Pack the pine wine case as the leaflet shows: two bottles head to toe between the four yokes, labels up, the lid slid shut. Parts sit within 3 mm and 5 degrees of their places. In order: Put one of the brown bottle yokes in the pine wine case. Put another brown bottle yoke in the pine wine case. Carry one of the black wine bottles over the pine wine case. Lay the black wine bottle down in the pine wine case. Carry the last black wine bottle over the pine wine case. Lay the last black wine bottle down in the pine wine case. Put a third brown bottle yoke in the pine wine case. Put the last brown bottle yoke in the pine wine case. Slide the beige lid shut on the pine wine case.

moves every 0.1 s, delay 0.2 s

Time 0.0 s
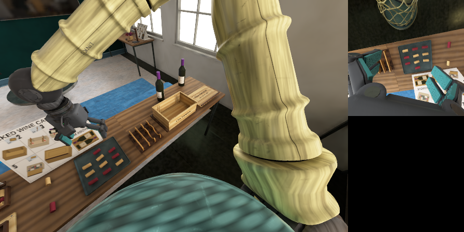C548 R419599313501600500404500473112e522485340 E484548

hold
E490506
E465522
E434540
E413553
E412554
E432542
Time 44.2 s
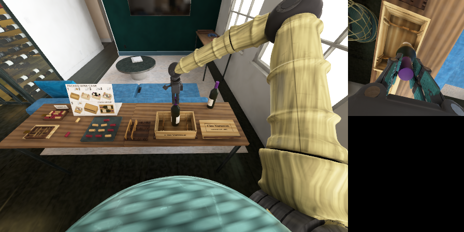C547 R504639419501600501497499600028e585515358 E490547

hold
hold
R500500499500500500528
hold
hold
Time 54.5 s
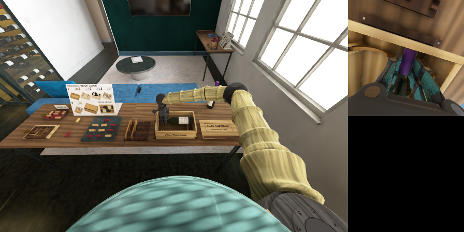C547 R479693419500600499498501600029e581590374 E490547

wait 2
R501504499499500500510
R501504499499500500509
hold
R500503500
hold
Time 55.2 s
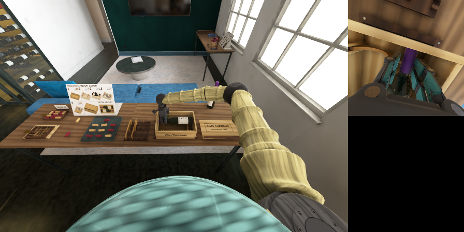C547 R479693419500600499498501600038e581590374 E490547

hold
R500497499
R500488499
R500472500e506489500
R502460501500501500500
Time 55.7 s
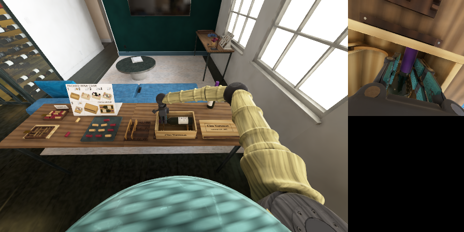C547 R479692419500600499498501600039e582590374 E490547

R512455506500506500500
R525456513500513500500
R538462520500521500500
R546469524500529500522
R549474526500535500500
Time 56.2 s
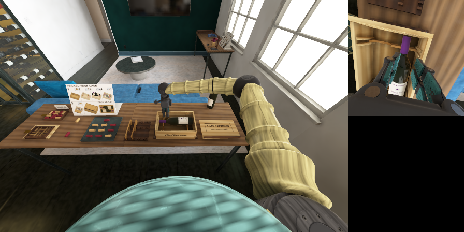C547 R487670423500600499512501599039e590580373 E490547

R549476526500539500500e532491488
R549478526500540500500
R550478526500539500500
R551478527500540500500
R551480526500540500500
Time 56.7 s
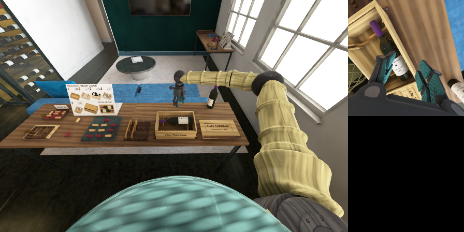C547 R514656437499600500574501568061e607572367 E490547

R551480526500539499500
R551480526500539499500e516493491
R550481526500540500500e514495492
R551480527500540499500e511495493
R549481527500539499500
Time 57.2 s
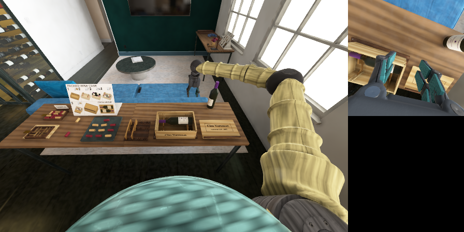C547 R543645452499600500600501497061e618567361 E490547

R549482527500539499500
R550482526500540499500
R551482527501540499500
R551483527501538499500
R550484526500536499500
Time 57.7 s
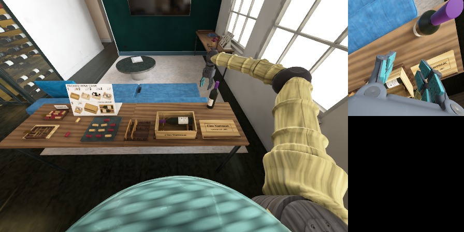C547 R571635467499600499570500428061e622564359 E490547

R545488524500529499500
R537492520501522499500
R526498514501514498500
R515501508501508499500
R505501504501503499500
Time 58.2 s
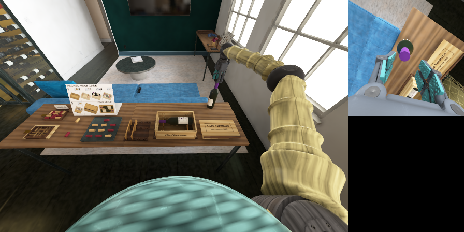C547 R596629480499600500520500402061e617563361 E490547

hold
hold
hold
hold
hold
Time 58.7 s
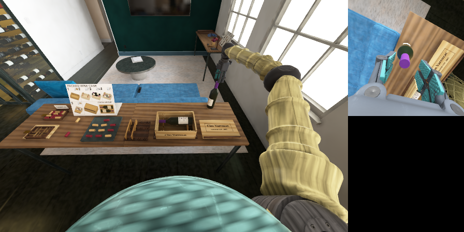C547 R598629482500600500516500401061e615564363 E490547

hold
R497506500
R496513500499500500484
R496523500
R498529500
R499524499
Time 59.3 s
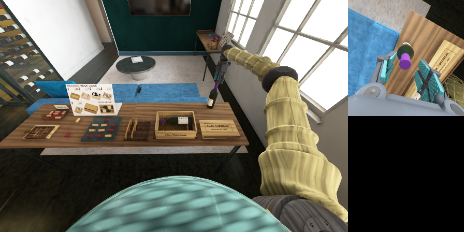C547 R597633483500600499516500401049e614566363 E490547

R499515499
R499506499
hold
hold
R499499500501500500460
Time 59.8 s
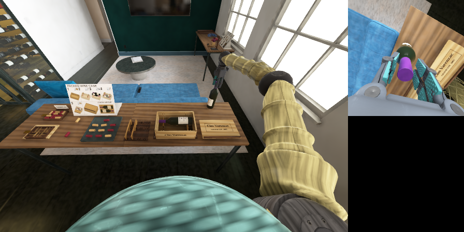C547 R597643482500600499516499401045e613571364 E490547

R499500500501500500460
R500499499500500500460
R499499499
hold
R500499498
hold
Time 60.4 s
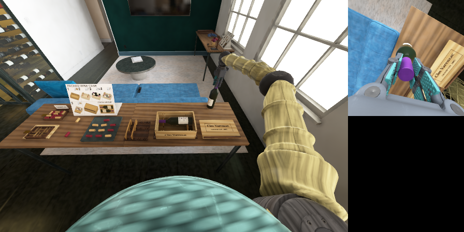C547 R597643482500600500516500401028e613571364 E490547

R499499499
hold
hold
R501499499
R499495499
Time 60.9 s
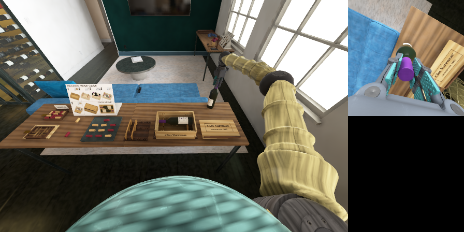C547 R597643482500600500516500401028e613570364 E490547

R499489499
R499475499
R498456499
R493442494
R486442486
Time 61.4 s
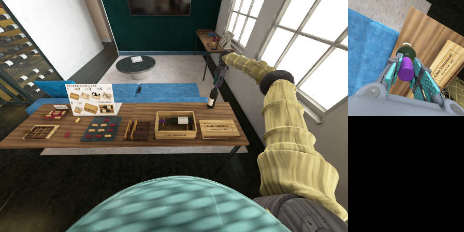C547 R597640482499600499516499401028e613569363 E490547

R476453476500501500500e521479486
R467468467500502500500e527484482
R461478461e528486480
R459481458500502501500e524487482
R457482457e518489486
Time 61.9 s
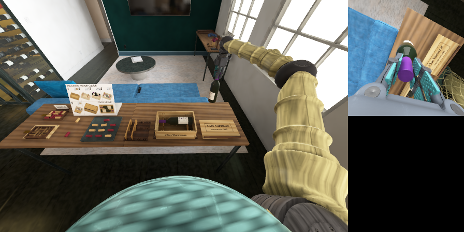C547 R588617473501600500514500401028e622557357 E490547

R457484457499502501500e514490488
R457486457499503501500e511490490
R458487458
R458487458500502500500
R457488458500502500500
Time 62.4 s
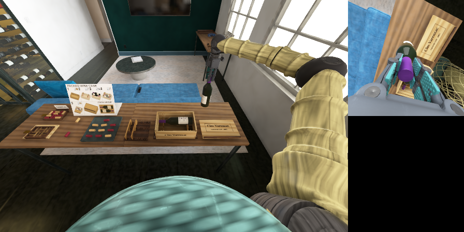C547 R566610450500600500510500401028e632551349 E490547

R457488457500502500500
R455489457500502500500
R456491457499502500500e495494502
R456491458499502500500
R457494458500502501500
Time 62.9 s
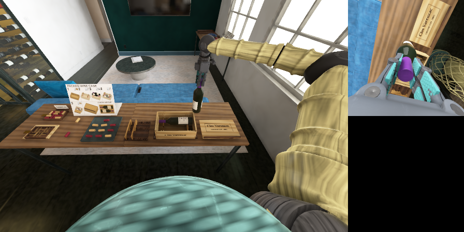C547 R544606428500600500506500400028e634546347 E490547

R457495457500502501500
R459499459500502500500
R463504464e486498509
R472508473499501500500e490503508
R484510484499501500500e492503506
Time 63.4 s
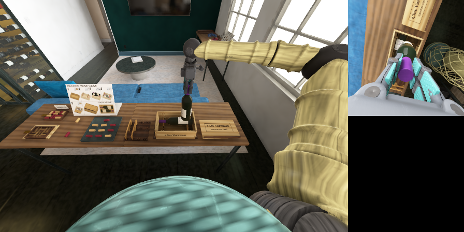C547 R521606405500600500502500400028e628542349 E490547

R493507493e496501503
Re499500501
hold
hold
hold
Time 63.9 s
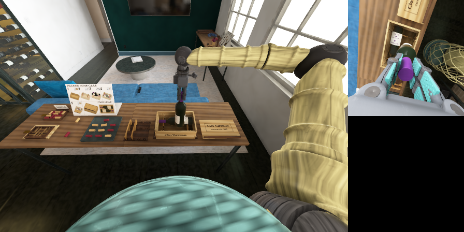C547 R513611397500600500501500400028e625543352 E490547

hold
hold
hold
hold
R500502498
R502511498
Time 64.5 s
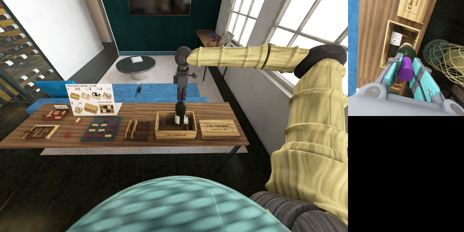C547 R513611397500600500501500400028e625543352 E490547

R502524498
R501534499500500499500
R500540499
R499538499
R499529498e498517505
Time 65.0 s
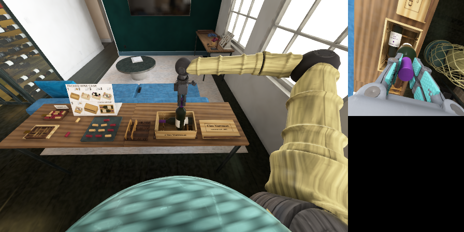C547 R514625397500600501501501400028e625547353 E490547

R500519498e500514503
R500512498e499507502
R499507498e497502502
R499501498
hold
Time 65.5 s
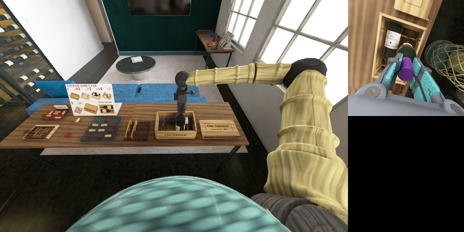C547 R514641397500600501501501400028e624555356 E490547

R499498499
hold
R499501499500500500528
hold
hold
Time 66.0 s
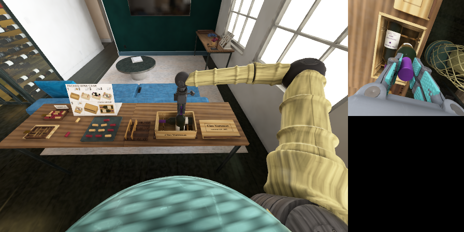C547 R514641397501600501501501400028e624555356 E490547

R500501500
hold
R500501500500500496500
R499501499500500491500
R497502500500500484500
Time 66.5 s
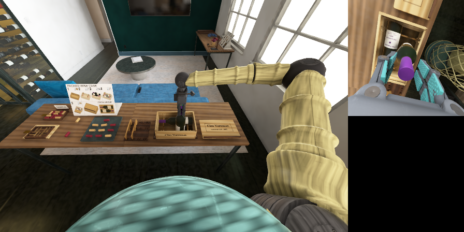C547 R514641397501600501501501400056e624555356 E490547

R497502500500500476500
R496502500500500470500
R495502500500500467500e428485524
R495503499500500466500e424491521
R496503499501500465500e420498518
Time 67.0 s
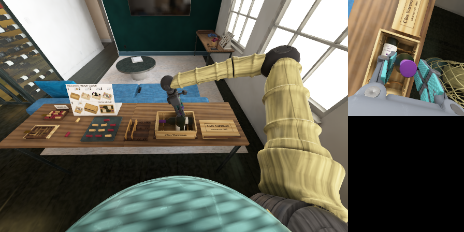C547 R513643397540591501501500400056e602548365 E490547

R495503500501500465500
R494503500500500466500
R494502499500500470500e428502503
R496501499501499475500e427488495
R497500499501499477500e423484489
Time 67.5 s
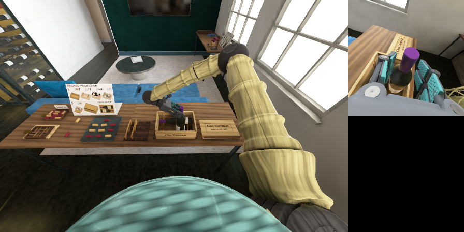C547 R511645397587550500501499400056e562547374 E490547

R496500499500500478500e420488484
R495500500500500479500e420495480
R496499501501500482500e432501480
R498499500501500486500e449504483
R498499499500499492500e470503489
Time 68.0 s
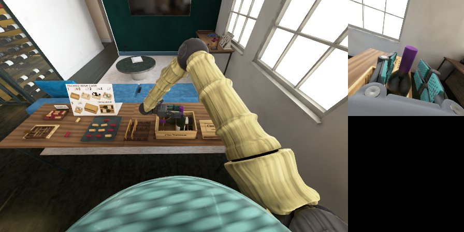C547 R509646397599510501501500400056e521542367 E490547

R499500499
hold
hold
hold
hold
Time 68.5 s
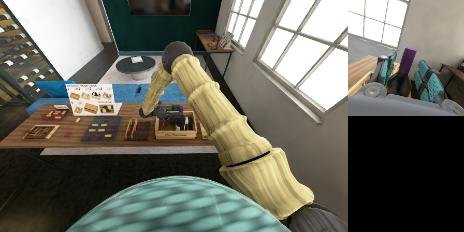C547 R509645397600500502502500400056e506544363 E490547

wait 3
R501500500
R501501500
R500501500
hold
R499500500
hold
R500500500500500500490
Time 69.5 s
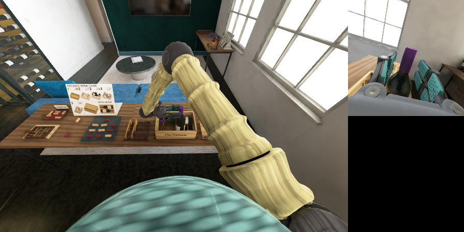C547 R509646397600500502502500400056e506544363 E490547

R502500499500501500500e494498497
R504500499500501500485e491496495
R505499500e492495495
R505500500e494496496
Re497498498
R501500500
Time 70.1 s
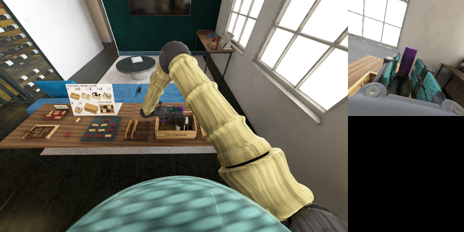C547 R510646397600500501501500400040e503543361 E490547

hold
R500499499500500500460
hold
R500500500
hold
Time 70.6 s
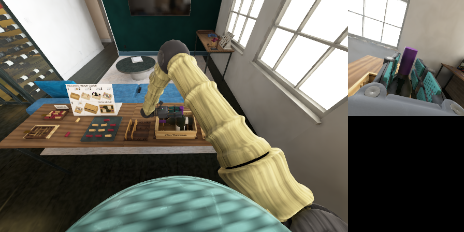C547 R511646397600500501501500400035e503542361 E490547

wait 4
R500494500e493494495
R498487500500500501500e489485490
R491475499500500502500e487475485
R483467499501500503500e490471484
R473468499501500505500
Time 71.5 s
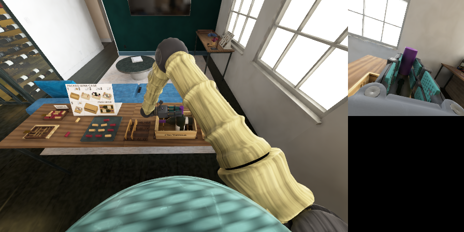C547 R511644397600501501501499400030e500539358 E490547

R466477500501500507500
R463488500501500508500
R464495499501500507500
R472499499500500505500
R483500499500500503500
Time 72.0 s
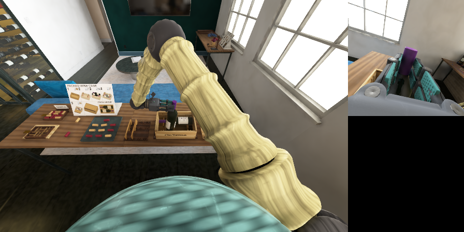C547 R496632397599515501501499400030e497528352 E490547

R493499499
hold
hold
hold
R499497499500499501500
